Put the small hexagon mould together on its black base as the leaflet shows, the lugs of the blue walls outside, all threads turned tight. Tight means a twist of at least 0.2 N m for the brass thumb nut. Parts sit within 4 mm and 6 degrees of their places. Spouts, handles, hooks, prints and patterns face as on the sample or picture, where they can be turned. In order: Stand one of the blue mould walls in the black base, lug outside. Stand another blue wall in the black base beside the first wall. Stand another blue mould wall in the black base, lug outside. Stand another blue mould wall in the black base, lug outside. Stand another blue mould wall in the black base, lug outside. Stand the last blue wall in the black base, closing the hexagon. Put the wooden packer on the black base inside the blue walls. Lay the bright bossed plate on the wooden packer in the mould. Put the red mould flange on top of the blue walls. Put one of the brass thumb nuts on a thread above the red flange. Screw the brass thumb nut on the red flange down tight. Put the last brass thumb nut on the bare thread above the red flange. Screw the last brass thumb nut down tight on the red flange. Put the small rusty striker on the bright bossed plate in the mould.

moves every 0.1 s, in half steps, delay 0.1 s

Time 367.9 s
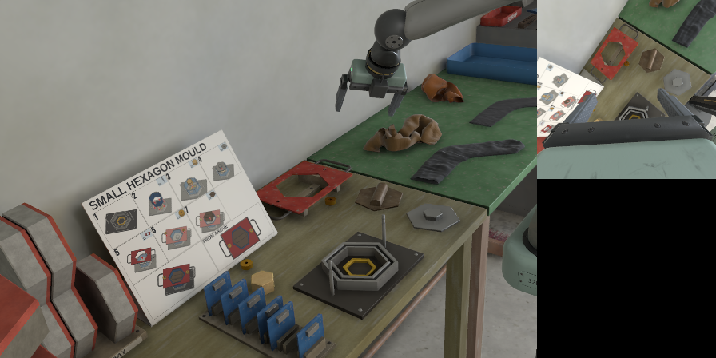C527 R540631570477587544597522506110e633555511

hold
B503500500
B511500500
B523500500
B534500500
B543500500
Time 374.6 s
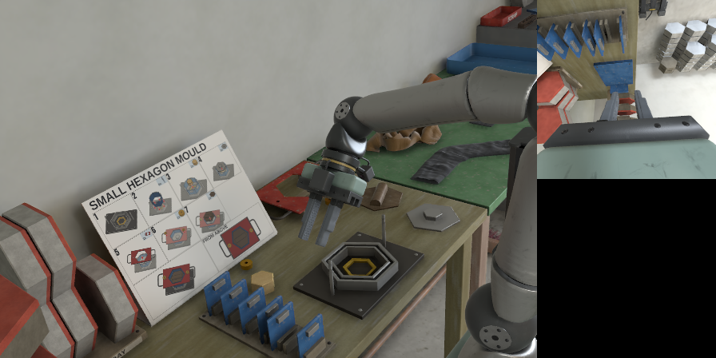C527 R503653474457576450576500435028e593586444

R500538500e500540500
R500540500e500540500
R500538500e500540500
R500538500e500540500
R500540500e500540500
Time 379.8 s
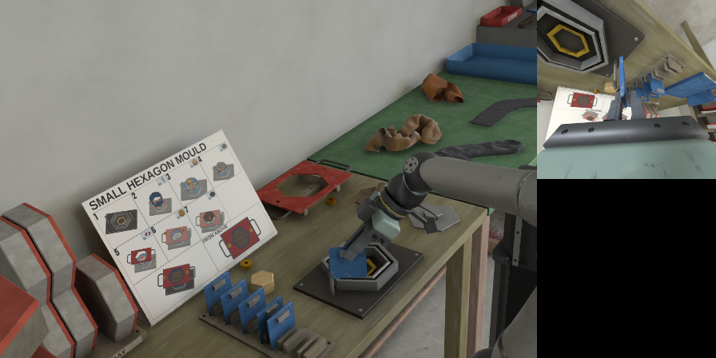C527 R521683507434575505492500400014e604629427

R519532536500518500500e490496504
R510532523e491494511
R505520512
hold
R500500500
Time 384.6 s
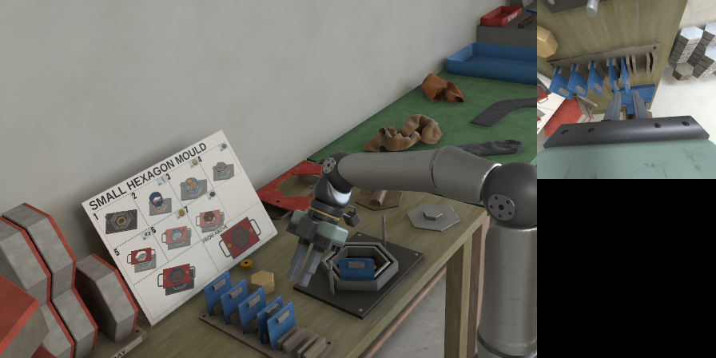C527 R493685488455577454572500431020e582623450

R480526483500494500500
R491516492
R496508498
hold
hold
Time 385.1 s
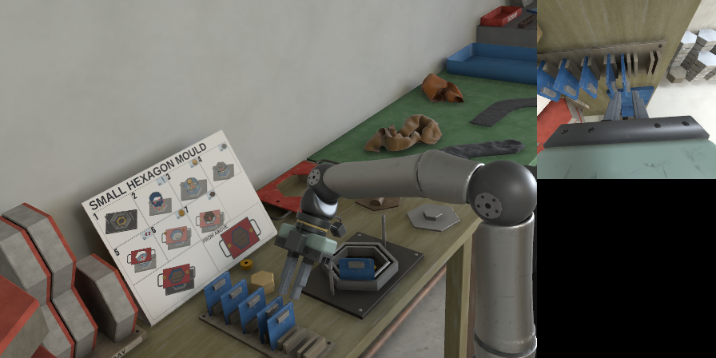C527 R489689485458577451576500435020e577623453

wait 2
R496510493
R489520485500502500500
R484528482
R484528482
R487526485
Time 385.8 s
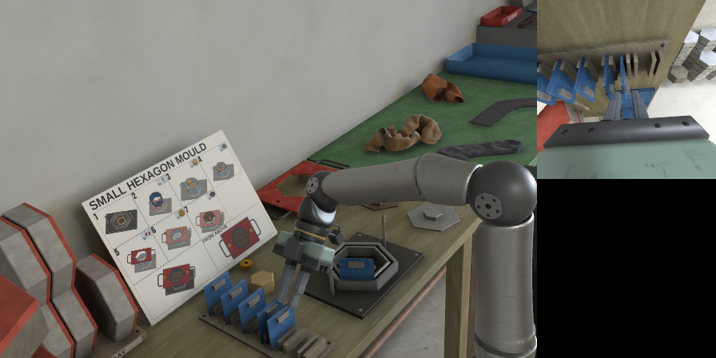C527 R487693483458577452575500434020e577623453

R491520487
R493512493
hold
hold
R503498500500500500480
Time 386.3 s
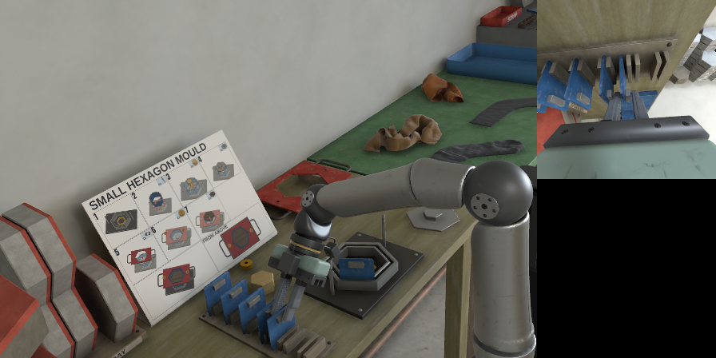C527 R485697480458577452575500434020e575623453

hold
R500500500
hold
R500496500
R500478500
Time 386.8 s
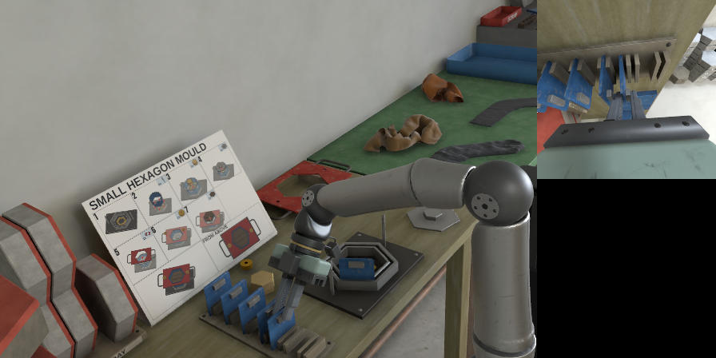C527 R485697480458577452575500434013e575623453

R499452501
R501426507501502501500
R504412510501506501500
R505430514500518500500
R502456517499532501500e527500476
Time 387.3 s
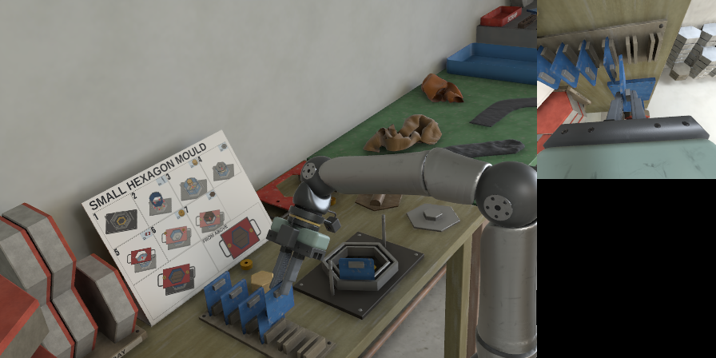C527 R485680481456577454573501431013e579623451

R503470521499538501500
R504474523500538500500
R504478523500536500500
R506480524500536500500
R507482529500538500500
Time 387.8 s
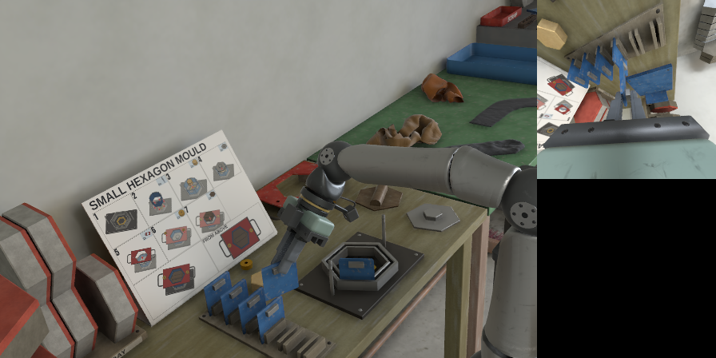C527 R486673487443577472544500410013e587623445

R508482530500538500500
R511484530501536501500
R511486533501536501500
R511488533500538500500
R511490533500538500500
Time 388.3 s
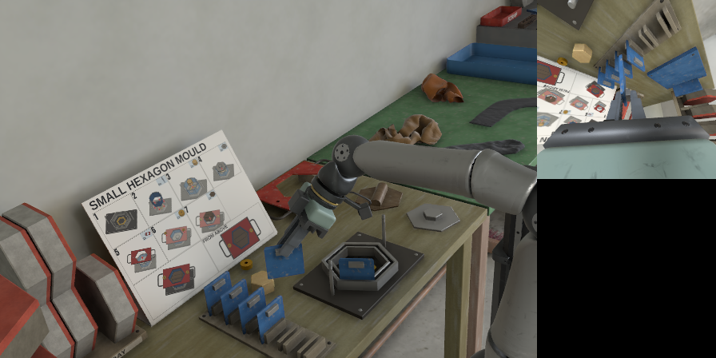C527 R489669496436577494510501401013e593624439

R512492532500536500500e501504475
R514494533500536500500
R514494533500538500500
R514494533501538501500
R514498533501536501500
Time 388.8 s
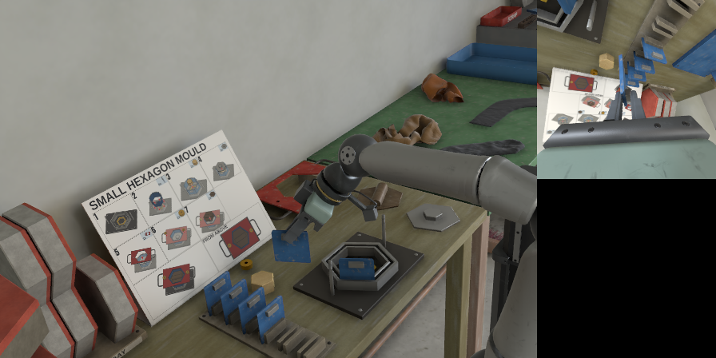C527 R492667505438577517474501403013e594625433

R517500534499536501500
R518502532500538500500
R518504529500538500500
R518506529500536500500
R518508529500536500500e477502480
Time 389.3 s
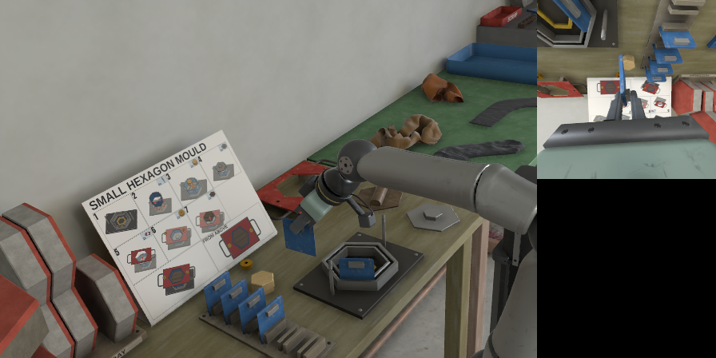C527 R497668514448577538442500419013e591626428

R518512527500538500500e473502479
R520514525500538500500
R521518524500536500500
R519520521500536500500
R519520518500538500500
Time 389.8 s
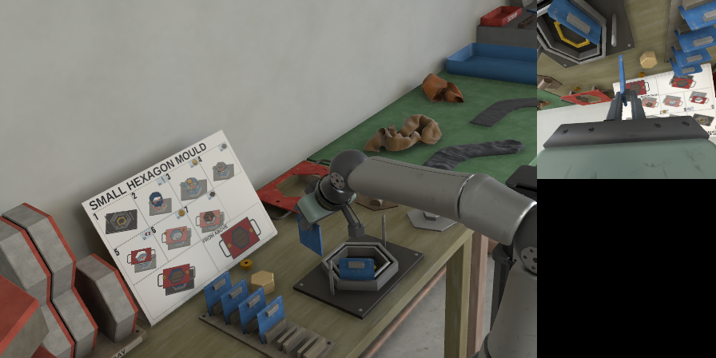C527 R502673522464577553417500444013e585626424

R520526517500536500500
R524544518501526501500
R529560520501516501500e480502496
R525556516500508500500e486500496
R517540507
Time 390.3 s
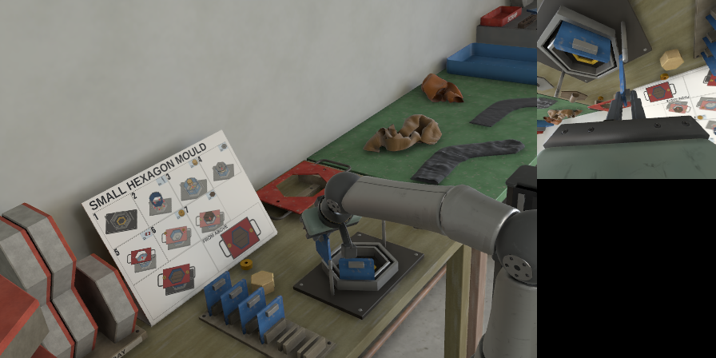C527 R509684527478576561406500466013e578626422

R510522502
hold
R500500500
R500500500
hold
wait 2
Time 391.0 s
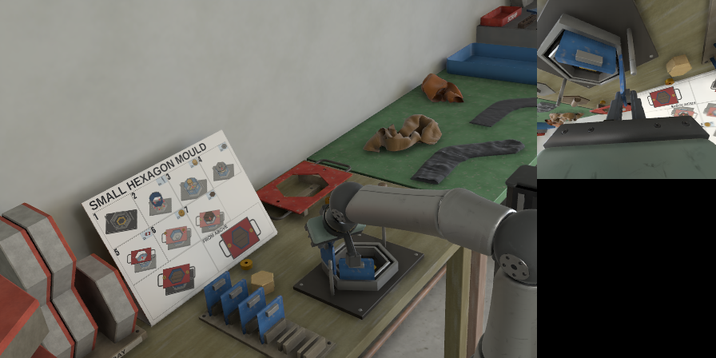C527 R510689528479577561406500467013e578626422

R507500499
R514502501501500501500
R513502502
R508504500
R506508500
R503510500
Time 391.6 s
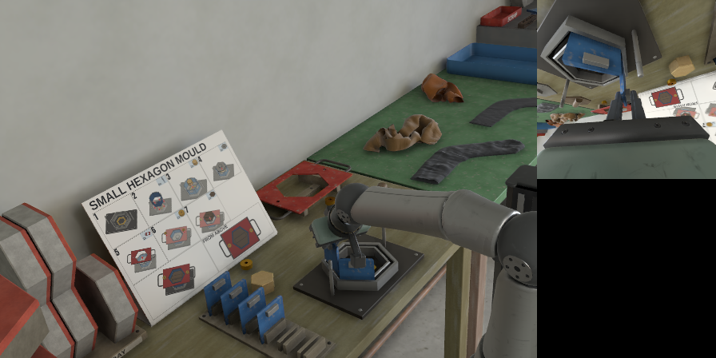C527 R513690528478576561406500467013e579627421

R500516500499500501500
R500520500
R500522500
R500520500
R500512500
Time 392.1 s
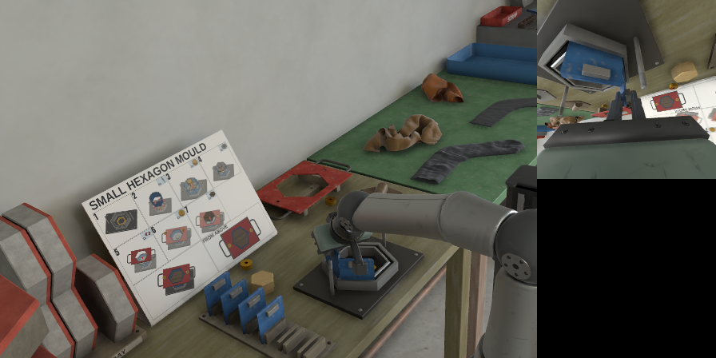C527 R513695528478576561406499467013e578626422

R501508499
hold
hold
R500502500500500500515
hold
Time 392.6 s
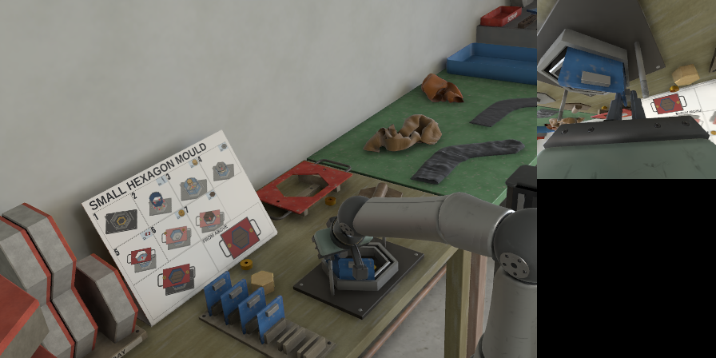C527 R513697528478576561406499467013e578626423

hold
hold
R499496499
R502478493
R504460486500498500500
R496456477500490500500
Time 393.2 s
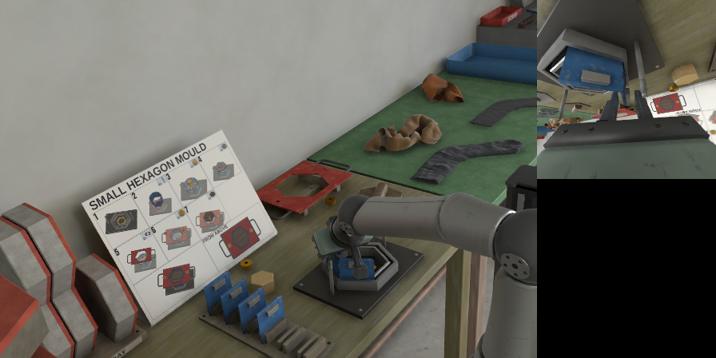C527 R513695527478576561406499467028e578626422

R486462472501478499500
R483474475500470500500
R483486481500466500500
R481492482500464500500
R480494480500462500500
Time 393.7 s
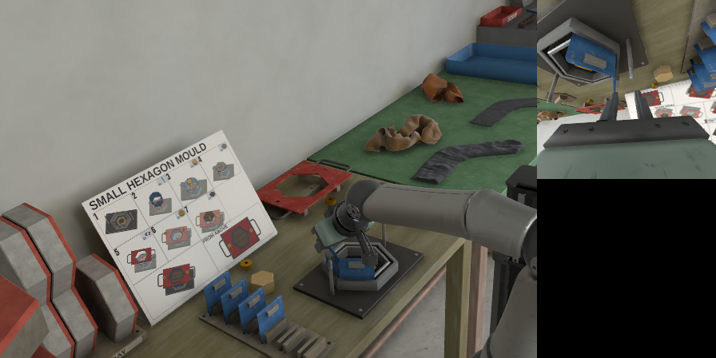C527 R510686521466576555415499447028e588627421

R480494483500462500500e528498523
R480494483500462500500
R480494480500464500500
R481496479500464500500
R480498480500462500500
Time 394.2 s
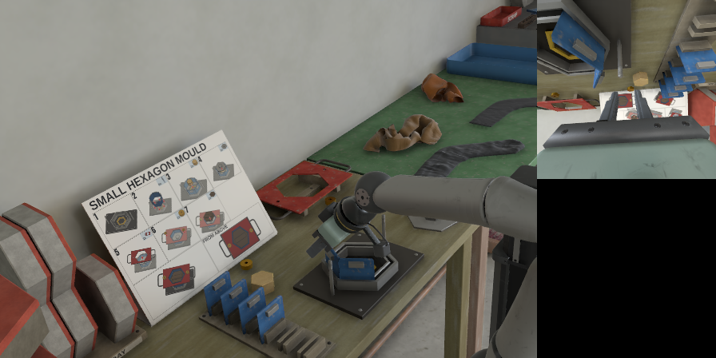C527 R504684516448576539439499421028e596627428

R481498482500462500500
R481498479500464500500
R481496479500464500500
R483498481500462500500
R483500481500462500500
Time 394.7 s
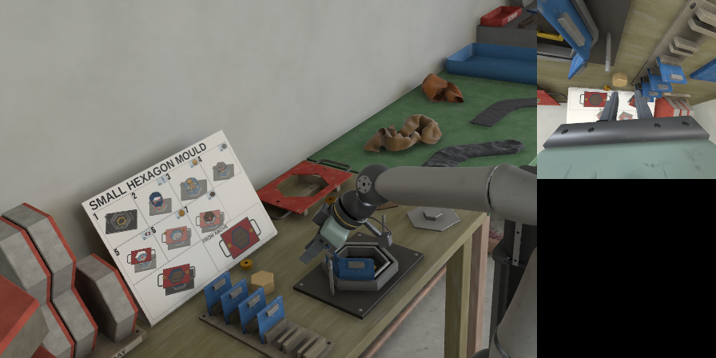C527 R499684510438576519470500405028e599626437

R481498479500462500500
R481498479500462500500e480494523
R484498479500464500500e476494519
R484500479500464500500
R485500481500462500500
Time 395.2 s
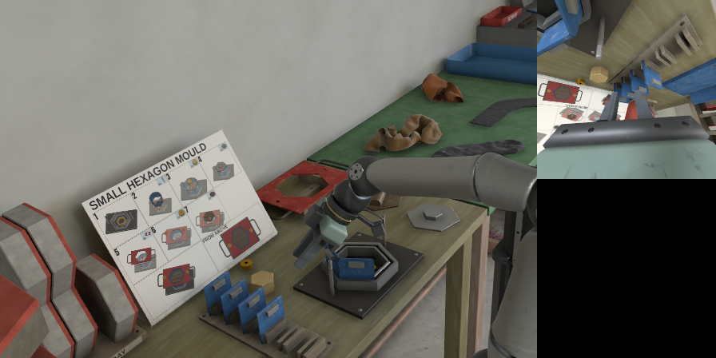C527 R494683505435576496506500400028e596624444

R485502481500462500500
R484502479500464500500
R486502478500464500500
R487502479500462500500
R487502482500462500500
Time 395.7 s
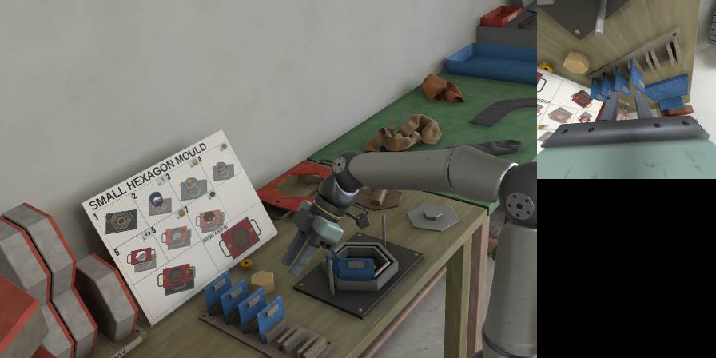C527 R490684499441576474540500409028e587623450

R487504482500464500500
R488506481500464500500
R487508479500464500500
R487512479499468501500
R487520482499480501500
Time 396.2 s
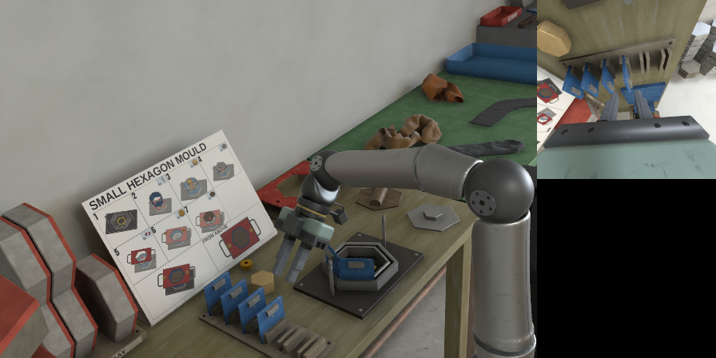C527 R487685494454576455570500428028e575623455

R487526485
R491518490
R496508496
hold
hold
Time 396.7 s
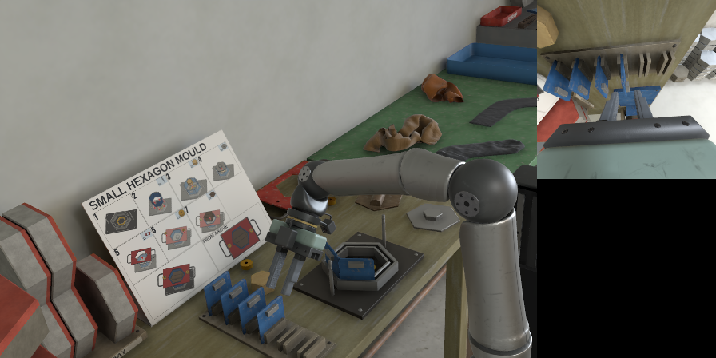C527 R484689490457576451576500435028e571623457

hold
R495512494501500499500
R488524487
R484528482
R485530484
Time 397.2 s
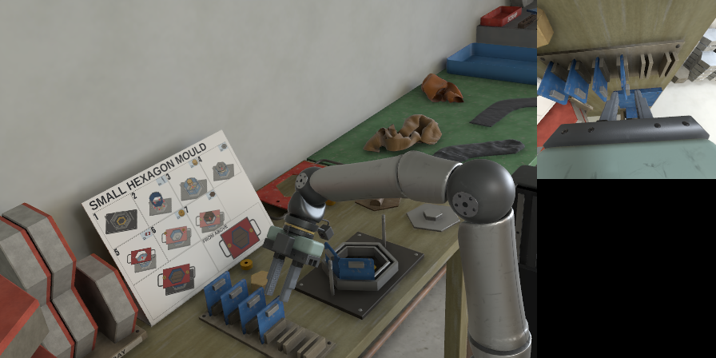C527 R482693488458576451576500435028e570623457

R487528485
R488522487
R492512491
hold
hold
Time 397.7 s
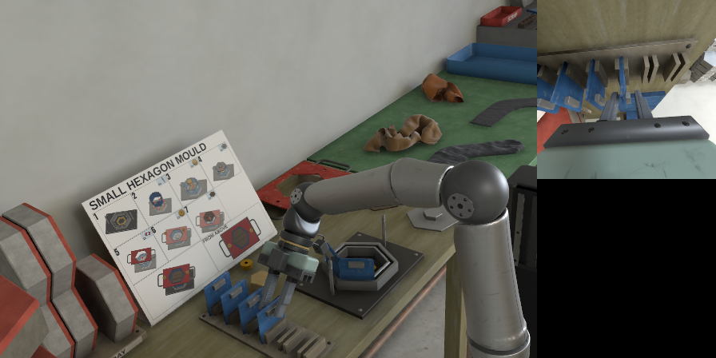C527 R479698485458576451576500435028e568624457

R501500501500500500472
hold
hold
hold
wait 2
R500478500
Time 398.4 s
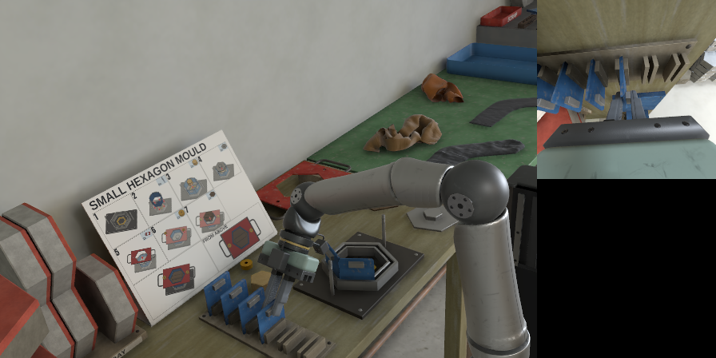C527 R479698485458576451576500435014e568624457

R500452500
R504426507
R506412516500506500500
R506432522500520500500
R504462523499530501500
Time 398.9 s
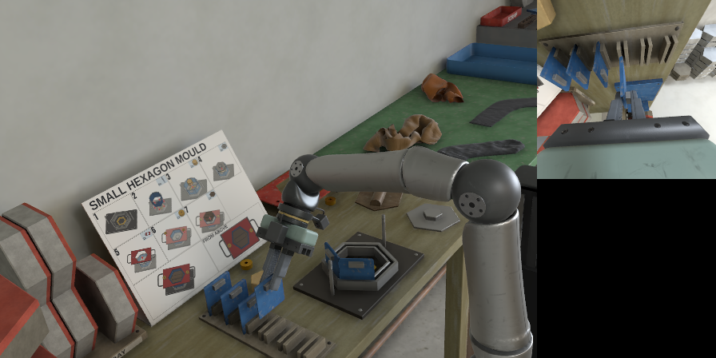C527 R480682487456577453573500432014e572623456

R504478523500536503500
R504482523501538501500
R506484524500538500500
R506486527500538500500
R507488526500536500500
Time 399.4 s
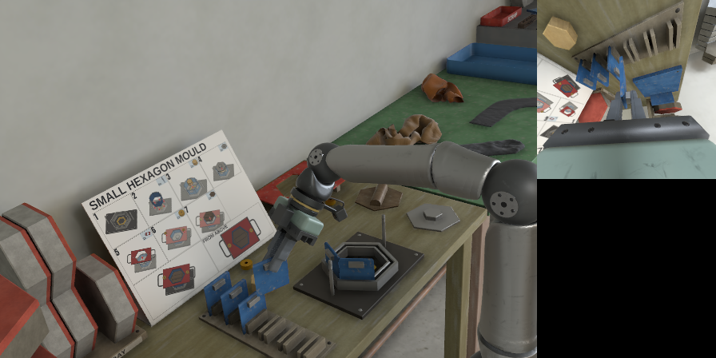C527 R482677494442576471545501411014e582623452

R507490526500536500500
R508490527500538500500
R510490529500538500500
R510492529500538500500e517502480
R510494529500536500500
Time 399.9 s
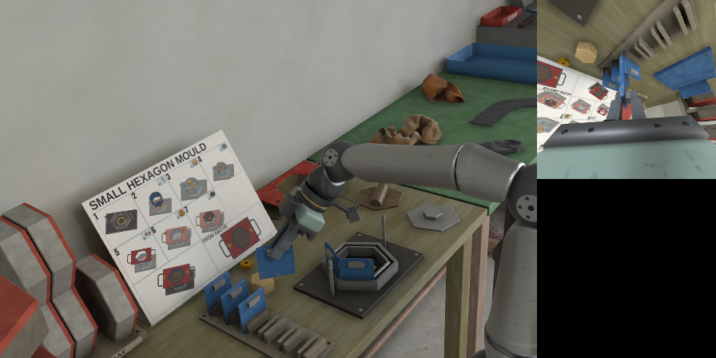C527 R484674502436577493511500401014e590623449

R511496530500536500500
R511496530500538500500
R511496528501538501500
R513496529501536501500
R513496529500536500500
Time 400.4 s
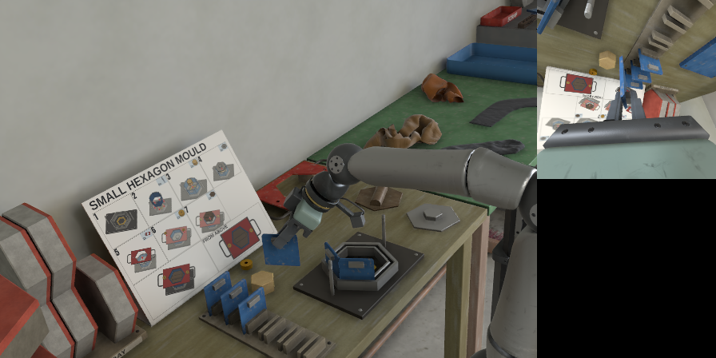C527 R487673510437576516476501403014e593624444

R513498529500538500500
R514498528500538500500
R514500528500538500500
R513500529500538500500
R514500528500538500500
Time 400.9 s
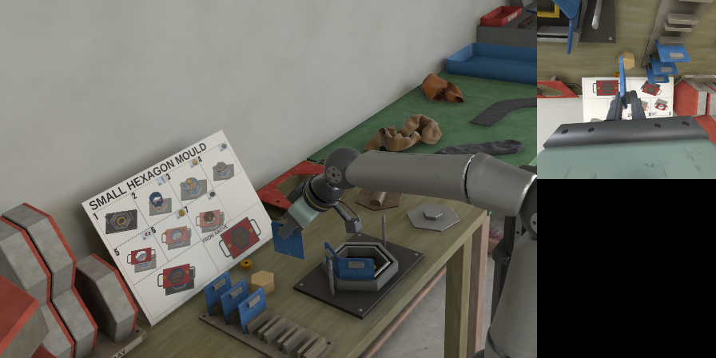C527 R490673518447576537443501418014e592624440

R516498526500536500500
R516500526500536500500
R516500526500538500500
R516500526501538501500
R516500526501538501500
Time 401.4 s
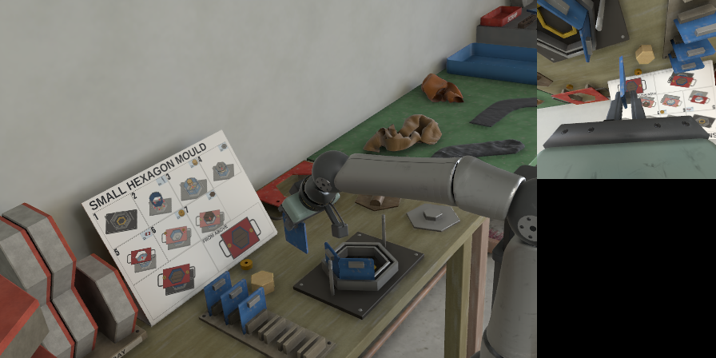C527 R494673526464576554418501443014e587623438

R516500526499538501500
R517502525499538501500
R517502525500536500500
R517502525501536499500
R517502522500538500500
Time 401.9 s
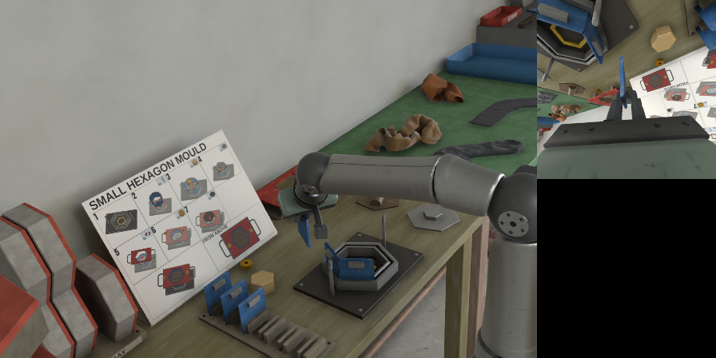C527 R499674533485576563403501476014e581623442

R517504522500538500500
R517504522500538500500
R517506522500536500500
R519506521500536500500
R519508521500538500500
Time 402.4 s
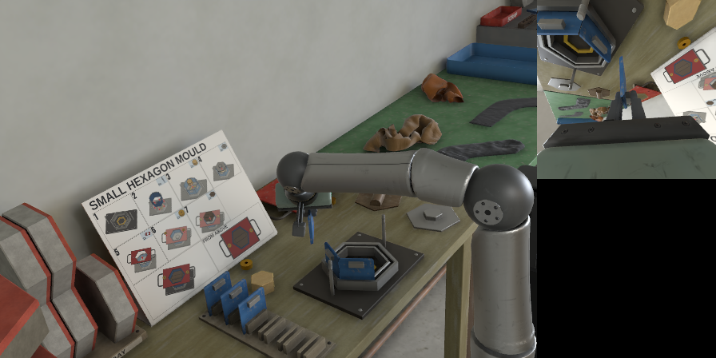C527 R504675539508577564401501511014e574623450

R517508519500538500500
R517510517500536500500
R519510515500536500500
R518512514501538499500
R518516514501536499500e479508543
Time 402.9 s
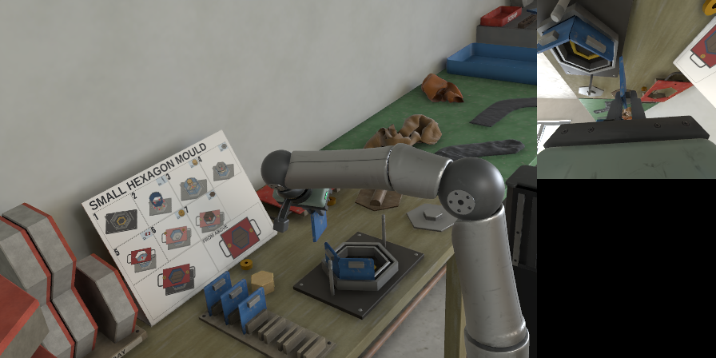C527 R509678544530577557411501546014e567624460

R522530515500532500500
R527538516500526500500
R514526506
R506508500500504500500
hold
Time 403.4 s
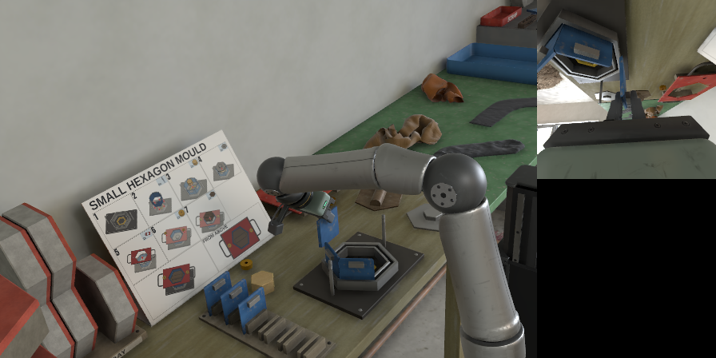C527 R514685547542576549424501564014e563626468

hold
R504516499
R509530495
R507522496
R501508499
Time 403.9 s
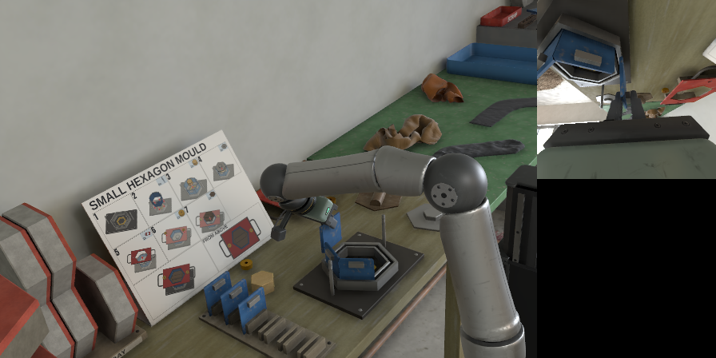C527 R515689547542576549424501565014e563626468

hold
hold
hold
R505500493
R511504488503500500500
R509504489
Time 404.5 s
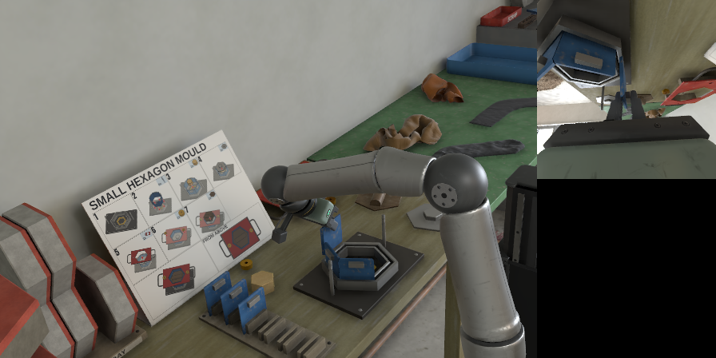C527 R516690546542577549424501565014e564625468

R505504493
R502508496
R500512497
R500518500
R500522500
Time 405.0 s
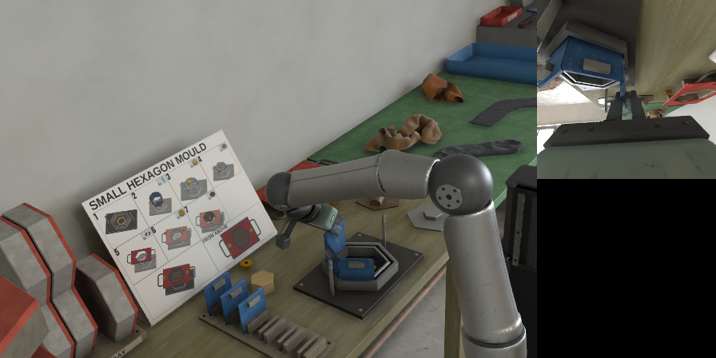C527 R517692544542576550424500565014e565625466

R500522500
R501518499
R501512499
R500506500
hold
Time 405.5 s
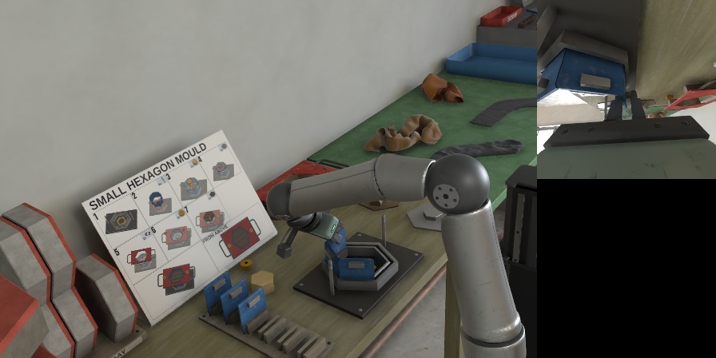C527 R517698544542576550424499565014e564625467

R500502500
hold
hold
R500504500500498500515
hold
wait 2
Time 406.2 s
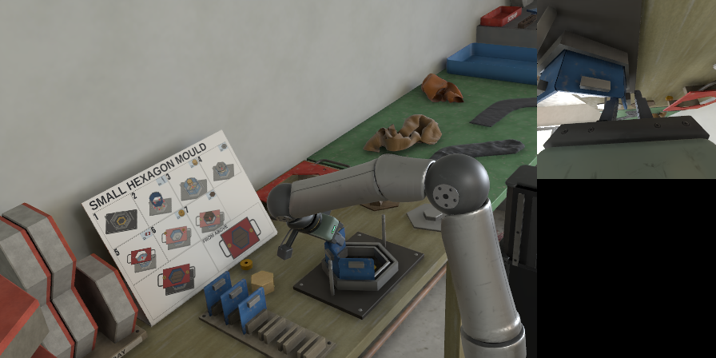C527 R517698544541576550423500564029e564625467

R499490499
R495472494
R492456491
R493448493
R497450497
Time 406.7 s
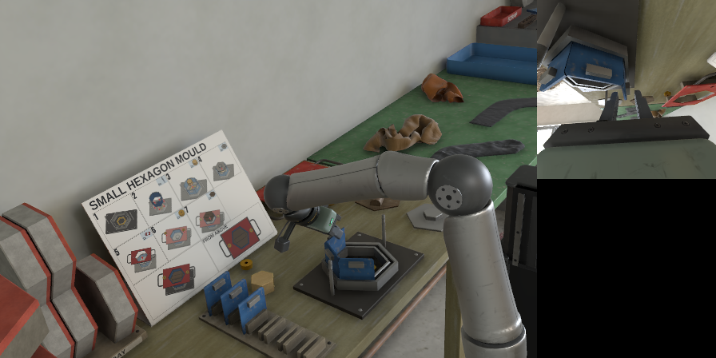C527 R516691543541576550423500564029e564625465

R499460499
R500476500
R500490500
hold
hold
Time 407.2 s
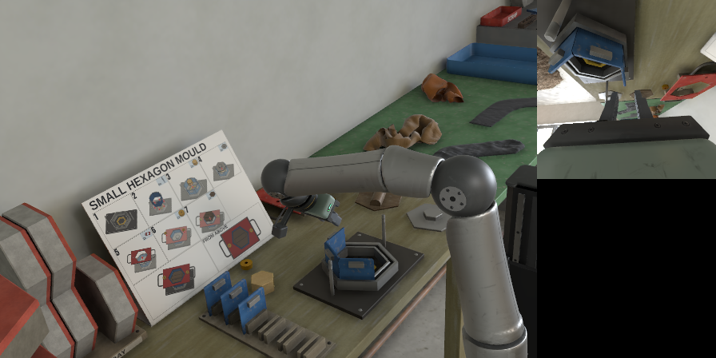C527 R516684543541576550423500564029e565624464

hold
hold
B507500500
B518500500
B531500500
B542499500
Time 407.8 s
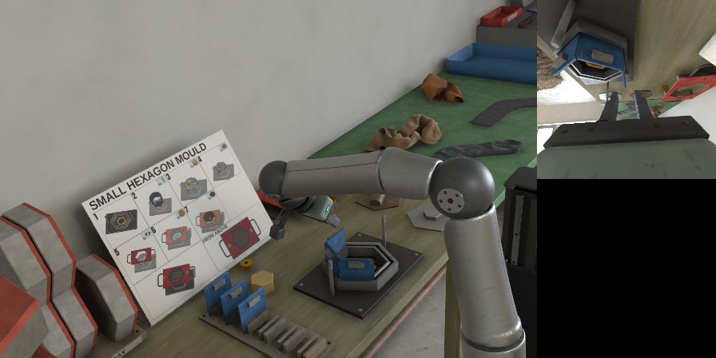C527 R513684540542576550423500564029e563624461

B551499500
B558500500
B562500500
B563500500
B562500500
